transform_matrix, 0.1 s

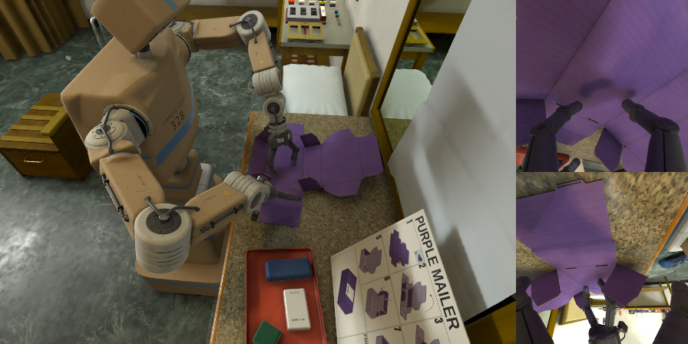R 391 -158 51, 14 65 -75, -97 25 4, 126, tips 0 -102 126, 0 102 129. L 443 -40 34, 20 -23 -95, 77 64 0, 59, tips 0 38 146, 0 -37 146. Base. Camera 411 -737 785, -6 66 -75, 100 9 0
right matrix: -0.208 -0.969 0.136 0.391 -0.721 0.246 0.648 -0.158 -0.661 0.037 -0.749 0.051; gripper: 0.126; thumb: 0.000 -0.102 0.126; index: 0.000 0.102 0.129
left matrix: -0.609 0.767 0.201 0.443 0.730 0.641 -0.235 -0.040 -0.309 0.004 -0.951 0.034; gripper: 0.059; thumb: 0.000 0.038 0.146; index: 0.000 -0.037 0.146
base: 0.000 0.000 0.000

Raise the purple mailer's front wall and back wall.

right matrix: -0.179 -0.976 0.125 0.399 -0.727 0.217 0.651 -0.144 -0.662 0.026 -0.749 0.026
left matrix: -0.609 0.767 0.200 0.443 0.730 0.641 -0.235 -0.035 -0.308 0.003 -0.951 0.024
